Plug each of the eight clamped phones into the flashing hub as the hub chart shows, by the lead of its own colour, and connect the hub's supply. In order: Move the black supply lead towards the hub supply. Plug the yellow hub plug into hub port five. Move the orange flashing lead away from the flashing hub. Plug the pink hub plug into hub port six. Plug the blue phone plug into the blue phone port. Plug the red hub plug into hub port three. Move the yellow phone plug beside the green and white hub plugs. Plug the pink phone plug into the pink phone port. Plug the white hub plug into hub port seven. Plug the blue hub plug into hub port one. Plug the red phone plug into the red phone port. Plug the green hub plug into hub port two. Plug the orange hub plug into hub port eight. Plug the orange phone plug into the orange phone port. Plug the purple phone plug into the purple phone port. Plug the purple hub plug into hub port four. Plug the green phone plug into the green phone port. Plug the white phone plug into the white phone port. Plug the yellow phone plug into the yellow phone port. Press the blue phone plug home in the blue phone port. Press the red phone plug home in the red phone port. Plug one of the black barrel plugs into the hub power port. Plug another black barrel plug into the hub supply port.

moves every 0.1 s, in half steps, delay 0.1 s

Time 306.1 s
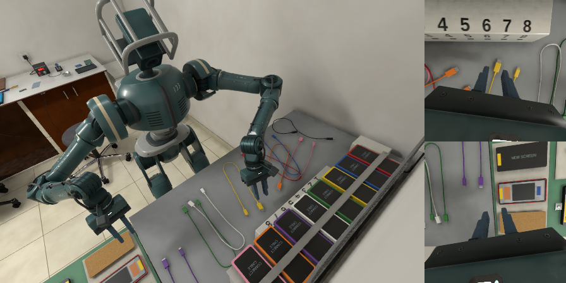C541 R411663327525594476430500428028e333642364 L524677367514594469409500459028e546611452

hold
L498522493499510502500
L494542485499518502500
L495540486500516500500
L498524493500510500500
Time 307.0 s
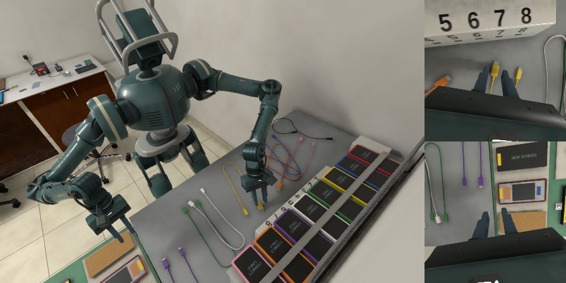C541 R411663327525594476430500428028e333642364 L523685365510594467405500469028e545615451

hold
L500504500
L498510499500498500500
L500512500
L500512500
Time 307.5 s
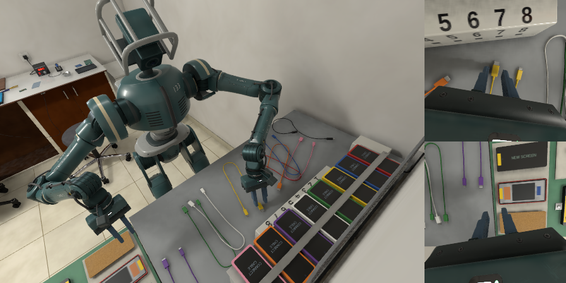C541 R411663327525594476430500428028e333642364 L523686365510594467405500469028e545616450

L502512501
L500512500
L500512500
L500512500
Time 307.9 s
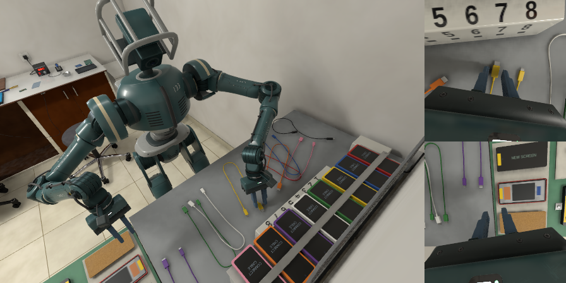C541 R411663327525594476430500428028e333642364 L523689365510594467405500469028e545617450

L500510500
L500510500
L500512500
L500512500
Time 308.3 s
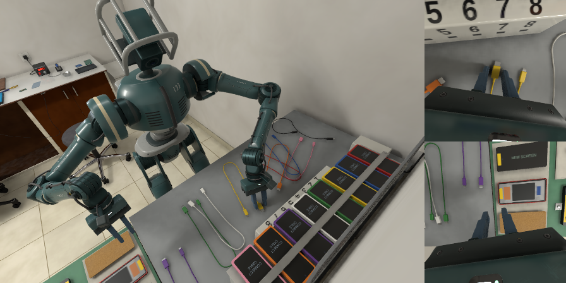C541 R411663327525594476430500428028e333642364 L523691365510594467405500469028e544619450

L500500500
hold
hold
hold
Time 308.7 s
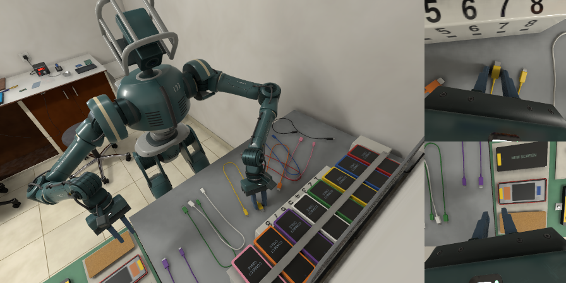C541 R411663327525594476430500428028e333642364 L523691365510594468405499469028e544619450

hold
hold
L500500500500500500472
hold
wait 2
